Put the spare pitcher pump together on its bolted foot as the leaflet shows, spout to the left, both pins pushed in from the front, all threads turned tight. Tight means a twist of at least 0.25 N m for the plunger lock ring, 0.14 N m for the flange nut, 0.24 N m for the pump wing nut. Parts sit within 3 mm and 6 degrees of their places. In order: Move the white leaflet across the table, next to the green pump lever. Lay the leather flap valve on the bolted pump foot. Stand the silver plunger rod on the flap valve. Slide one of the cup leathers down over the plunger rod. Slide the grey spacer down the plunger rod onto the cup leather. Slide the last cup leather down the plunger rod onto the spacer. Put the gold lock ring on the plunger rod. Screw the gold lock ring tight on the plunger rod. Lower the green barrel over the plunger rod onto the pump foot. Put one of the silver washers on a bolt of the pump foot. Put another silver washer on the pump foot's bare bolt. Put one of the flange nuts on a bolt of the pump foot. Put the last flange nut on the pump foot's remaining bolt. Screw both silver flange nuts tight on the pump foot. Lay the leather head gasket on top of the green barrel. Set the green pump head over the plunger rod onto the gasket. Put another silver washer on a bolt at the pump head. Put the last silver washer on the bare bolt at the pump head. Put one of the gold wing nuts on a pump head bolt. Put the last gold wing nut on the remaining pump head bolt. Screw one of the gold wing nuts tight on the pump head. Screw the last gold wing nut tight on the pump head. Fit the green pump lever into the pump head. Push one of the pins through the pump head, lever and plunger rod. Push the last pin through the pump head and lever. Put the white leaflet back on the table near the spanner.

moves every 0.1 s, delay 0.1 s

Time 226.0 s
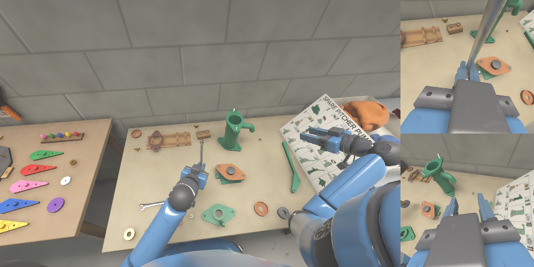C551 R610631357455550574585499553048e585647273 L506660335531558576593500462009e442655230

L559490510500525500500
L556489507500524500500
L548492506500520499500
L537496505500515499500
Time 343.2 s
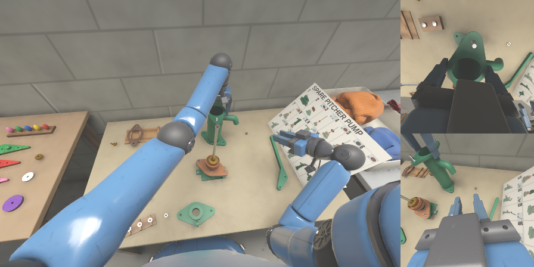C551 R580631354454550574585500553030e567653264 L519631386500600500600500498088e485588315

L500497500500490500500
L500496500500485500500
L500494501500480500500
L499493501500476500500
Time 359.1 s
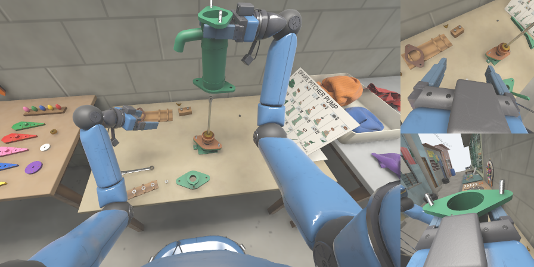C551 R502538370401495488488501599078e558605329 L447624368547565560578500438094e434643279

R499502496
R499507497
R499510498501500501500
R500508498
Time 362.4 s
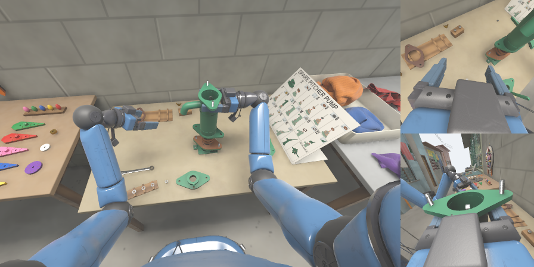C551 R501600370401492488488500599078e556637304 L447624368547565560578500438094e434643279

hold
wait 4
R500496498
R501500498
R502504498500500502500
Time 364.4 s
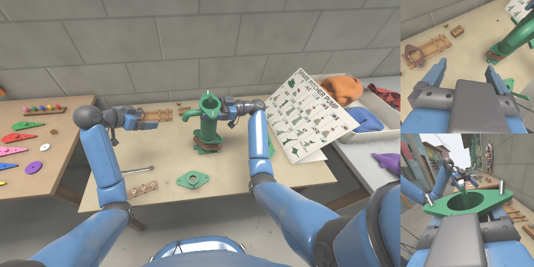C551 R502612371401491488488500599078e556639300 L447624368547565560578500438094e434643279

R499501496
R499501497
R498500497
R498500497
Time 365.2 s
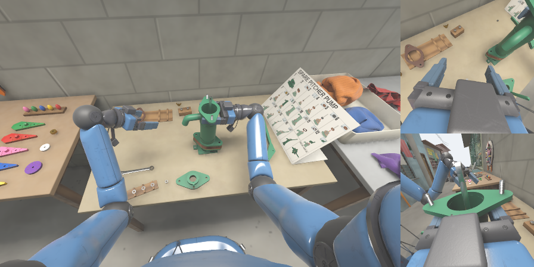C551 R501617371401492488488499599078e556640299 L447624368547565560578500438094e434643279

R499499497
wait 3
R499497498
R499494498
R499489498
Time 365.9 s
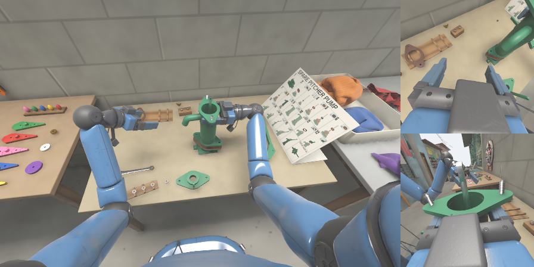C551 R501617371401492488488499599078e556640299 L447624369547565560578500438094e434643279

R499484498
R499480497
R499480496
R500481496
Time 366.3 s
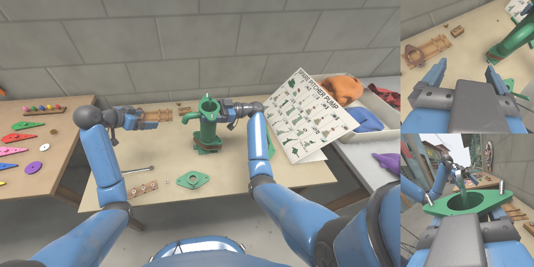C551 R501612370401492488488500599078e556639300 L447624368547565560578500438094e434643279

R500481497
R499481498
R499481497
R499481497
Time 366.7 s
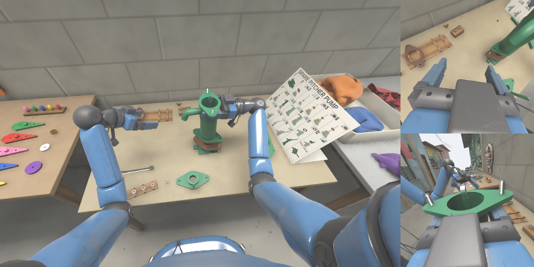C551 R501608370401491488488500599078e556638301 L447624368547565560578500438094e434643279

R500482497
R500485497
R500488498
R500490498
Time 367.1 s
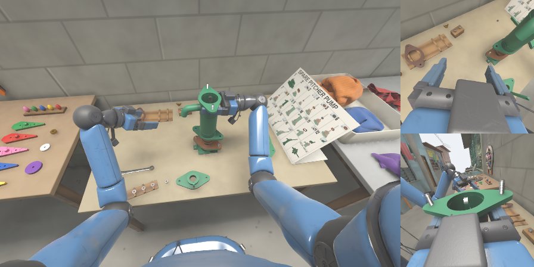C551 R501603370401491488488500599078e556637303 L447624368547565560578500438094e434643279

hold
hold
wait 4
R500497498
R500501498501500501500
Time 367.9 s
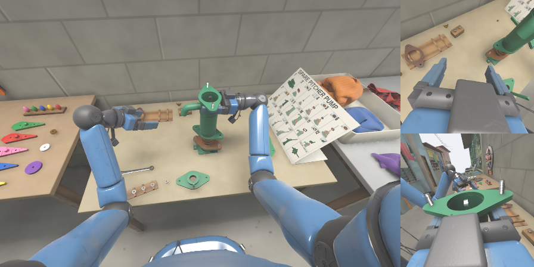C551 R501602370401491488488500599078e556637303 L447624368547565560578500438094e434643279

R501504498
R501504499
R501502498
R500501497
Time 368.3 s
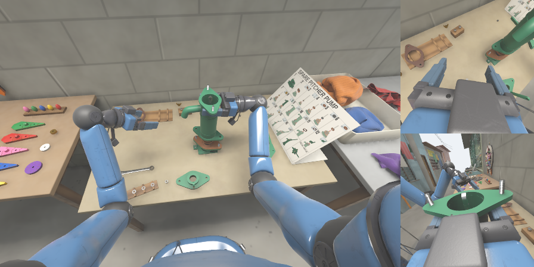C551 R501606371401491488488499599078e556638302 L447624368547565560578500438094e434643279

R499500497
R499500497
R500500497
R500500497
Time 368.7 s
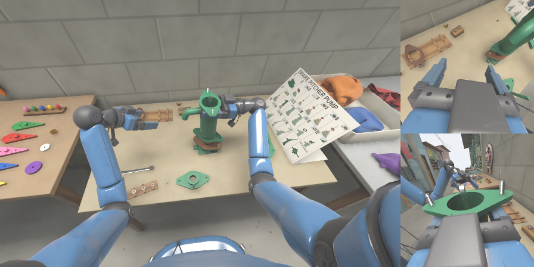C551 R501609371401491488488499599078e556639301 L447624368547565560578500438094e434643279

R499500497
R498501497
R498502496
R499502496
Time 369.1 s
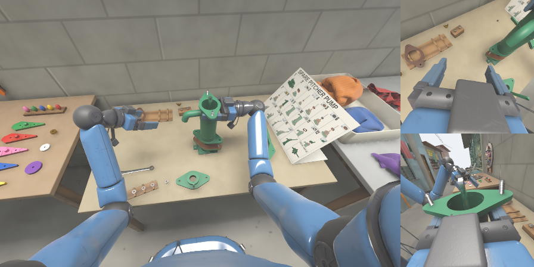C551 R501612371401491488488499599078e556639300 L447624368547565560578500438094e434643279

R499502497
R499501497
R499499497
R499498497
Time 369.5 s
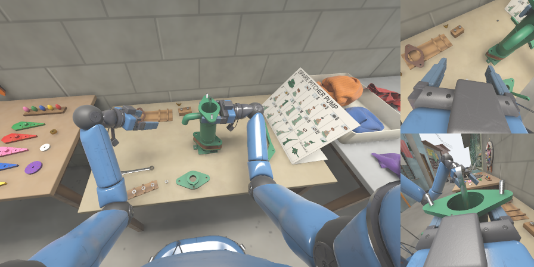C551 R501615370401491488488499599078e556640299 L447624368547565560578500438094e434643279

R499498497
R499498498
R499497498
R499496497
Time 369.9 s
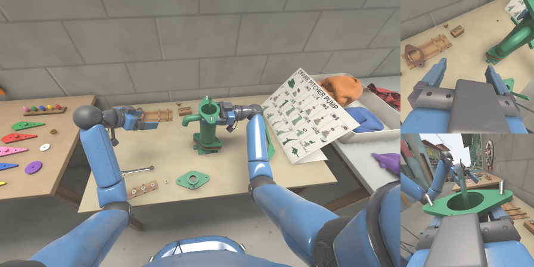C551 R501618370401491488488499599078e556640299 L447624368547565560578500438094e434643279

R499495497
hold
hold
R499494497
R499496497
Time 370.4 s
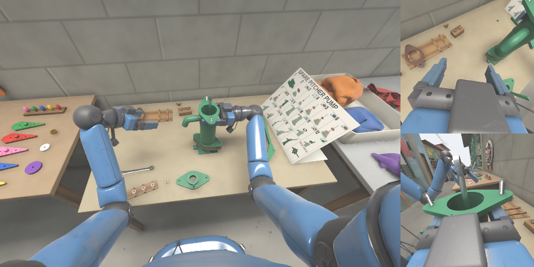C551 R501618370401492488488499599078e556640299 L447624368547565560578500438094e434643279

R498498497
R498498498
R498498498
R499498497
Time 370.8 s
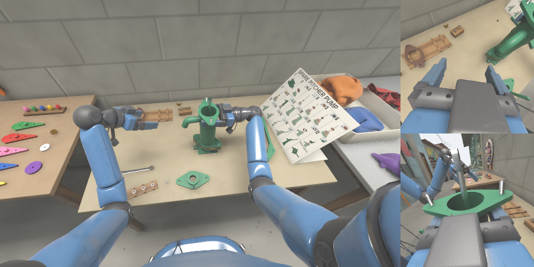C551 R501620370401492488488499599078e556640298 L447624368547565560578500438094e434643279

R499498497
R499497497
hold
hold
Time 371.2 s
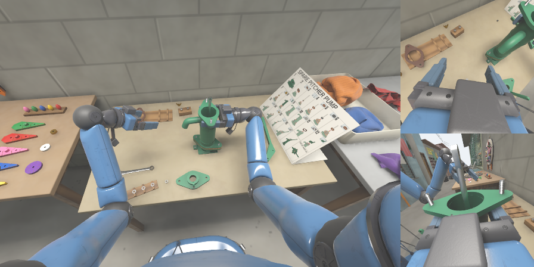C551 R501621371401492488488499599078e556640299 L447624369547565560578500438094e434643280

hold
R499500498500501501516
hold
R499500498500500501500
R499500498
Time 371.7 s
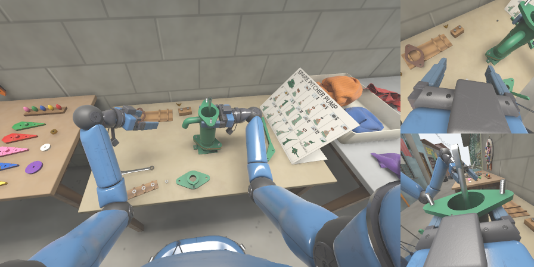C551 R501621371401492489489499599088e556641299 L447624369547565560578500438094e434643280

hold
hold
hold
hold
L501504496500496501500
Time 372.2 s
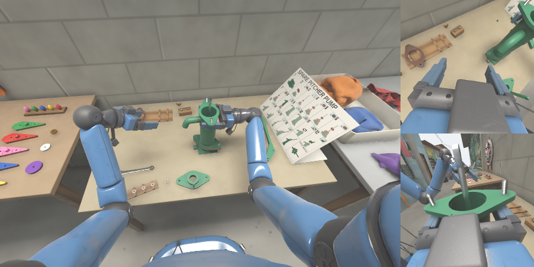C551 R501621371401491489489499599094e556641298 L447624369547565560578500438094e434643280

L503510492500491501500
L506519484500484502500
L508526475500478502496
L509530467501474502500
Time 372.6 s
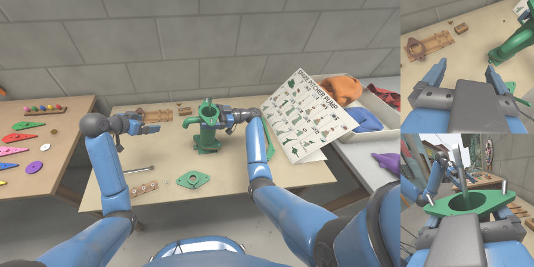C551 R501621370401491489489499599094e556641298 L448629365537566566586501450094e439648272

L509532461501473501462
L506533458501473500500
L502533457502473500460
L500531455503475500463
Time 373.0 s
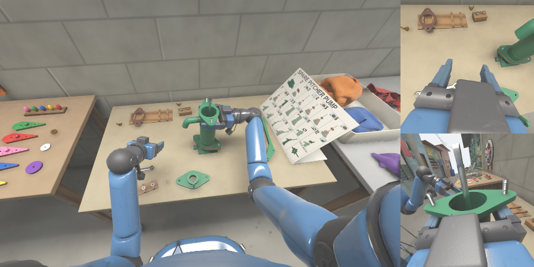C551 R500621371401491489489499599094e556641299 L452645346503565576600503494054e446656234

L499530454504477500500
L498528455504480499500
L497524457503484499500
L495520465503487499500
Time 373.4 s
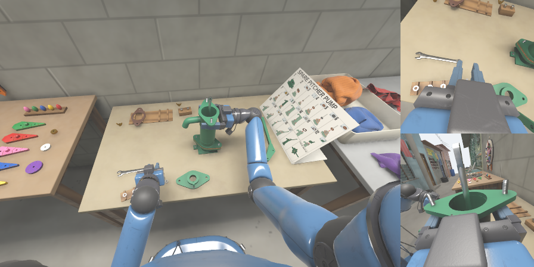C551 R501621371401491489489499599094e556641299 L452658326478561576596502527024e435651210

L493518476504490500500
L494515488503494500500
L497510497
L499505500
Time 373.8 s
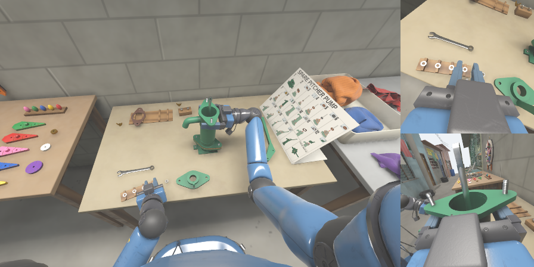C551 R501621371401491489489499599094e556641299 L449665317469557576592500538024e428648205

hold
L500500500
hold
hold
L499505503500499500500
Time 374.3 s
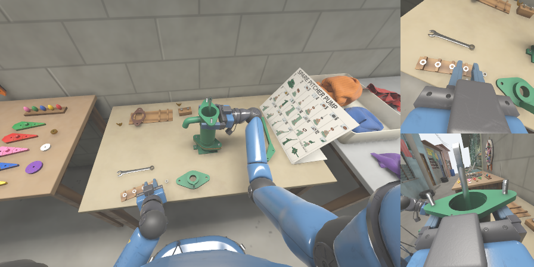C551 R501621371401491489489499599094e556641299 L449666317469557576592500538024e428648204

L498510506
L497513507
L497514507
L498512506
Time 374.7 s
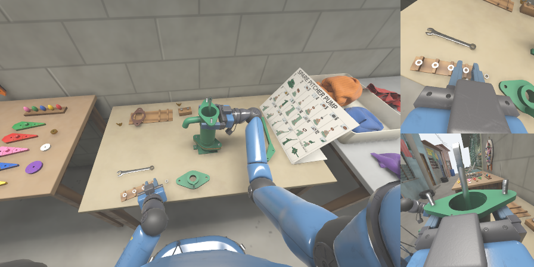C551 R501621370401491489489499599094e556641299 L448671320468557575592500539024e430648205

L499508504
L499504502
hold
hold
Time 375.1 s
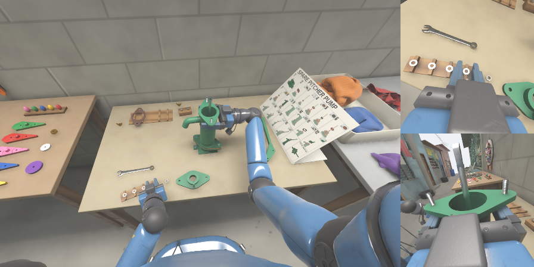C551 R501621370401491489489499599094e556641299 L448674321468557575592500539024e432649205

L500499499500500500497
hold
L500500500
hold
L500500500500500500497
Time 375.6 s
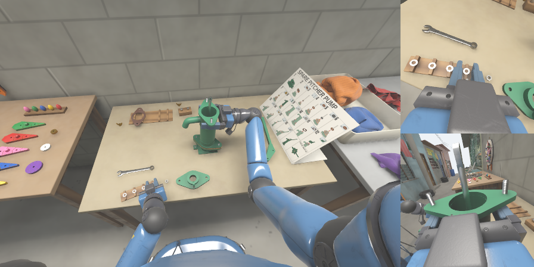C551 R501621371401491489489499599094e556641299 L448674321468557575592500539021e432649205

hold
L500500500500500500497
hold
L500499500500500500497
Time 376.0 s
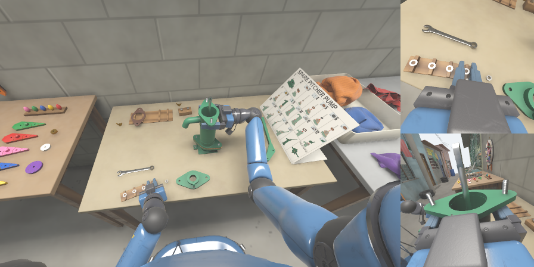C551 R501621371401491489489499599094e556641299 L448674321468557575592500539016e432649205

hold
hold
L500500500
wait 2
L500496500
L501492501
L505488506498503500500
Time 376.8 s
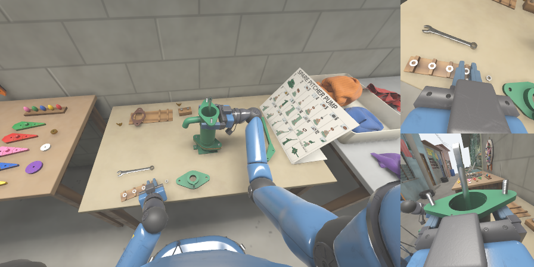C551 R501621371401491489489499599094e556641299 L448674321468557575592500539015e432649205

L511486514496508500500
L521494530494517499500
L530503544494525499500
L532505552496528499500
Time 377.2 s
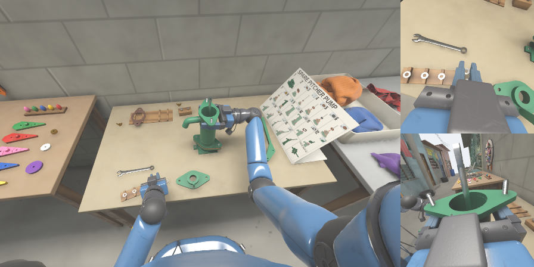C551 R501621371401491489489499599094e556641299 L455670331483563576598501521015e440653216

L531503555497529499500
L529501553498530498500
R500500500 L528499549498531498500
L526496544499532498500
